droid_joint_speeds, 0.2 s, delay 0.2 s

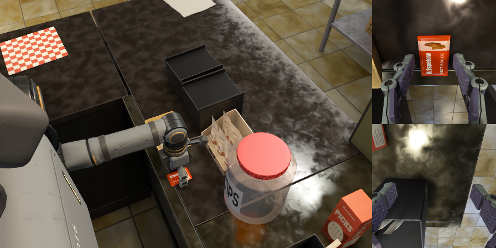R joints 49 0 50 0 -99 0, 641 -216 175, 0 0 -100, 0 -100 0, 106. L joints -11 21 102 21 -90 5, 373 312 21, 0 0 -100, 1 -100 0, 60. Torso joints 874. Camera 202 -228 937, 23 60 -77, 91 -40 -4

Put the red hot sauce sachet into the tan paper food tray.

[0.00, 0.00, 0.00, 0.00, 0.00, 0.00, 0.00, 0.00, 0.00, 0.00, 0.00, 0.00, 0.00, 0.68, 0.000]
